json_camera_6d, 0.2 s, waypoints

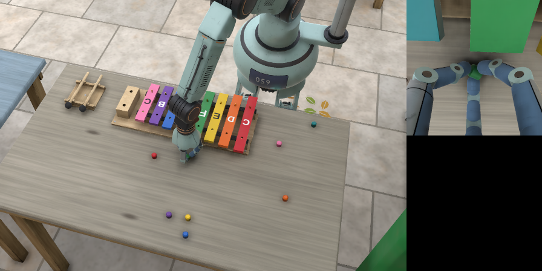R -55 67 1484, 0 60 80, 73 55 -41, 13, tips 0 -13 146, 12 6 146, -14 7 146. Base. Camera 1235, 0 -60 -80
{"arm": {"position": [-0.055, 0.067, 1.484], "rotation": [0.684, -0.584, 0.438, 0.730, 0.548, -0.408], "gripper": 0.013, "thumb": [0.000, -0.013, 0.146], "index": [0.012, 0.006, 0.146], "middle": [-0.014, 0.007, 0.146]}, "base": [0.000, 0.000, 0.000]}

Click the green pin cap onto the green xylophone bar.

{"arm": {"position": [-0.054, 0.061, 1.475], "rotation": [0.684, -0.586, 0.434, 0.730, 0.554, -0.401], "gripper": 0.000, "thumb": [0.000, -0.010, 0.144], "index": [0.005, 0.003, 0.143], "middle": [-0.005, 0.003, 0.142]}, "base": [0.000, 0.000, 0.000]}
